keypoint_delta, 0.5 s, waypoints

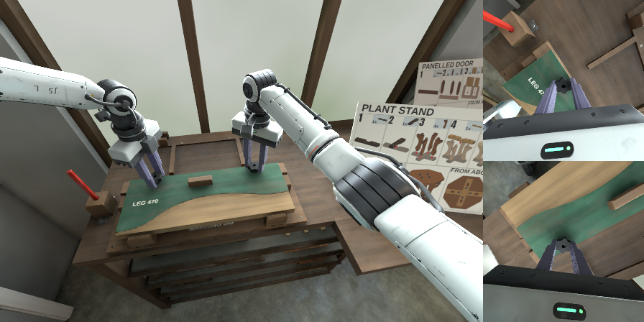R 41 459 425, 0 100 0, -87 0 49, 35. L -255 459 375, 0 100 0, 27 -1 96, 35. Base. Head 6 46. Camera 546, 0 72 70, 100 0 0

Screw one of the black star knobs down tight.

R499499498462500457540500542 L500500500504501513496499484 B500500500 E499500
